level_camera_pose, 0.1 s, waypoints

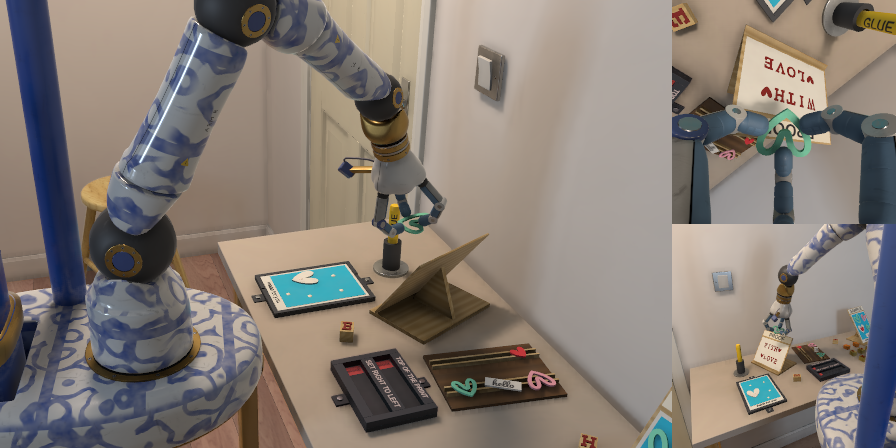R 143 580 1187, 28 94 19, 74 -33 59, 32, tips 0 -24 132, 21 12 133, -21 11 133. Camera 770, 1 44 90, 100 -3 0
R536645547528594519574467559032t500500500i500500500m500500500

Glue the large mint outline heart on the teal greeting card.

R517646565516598512525485595017t500502499i497498499m504499498
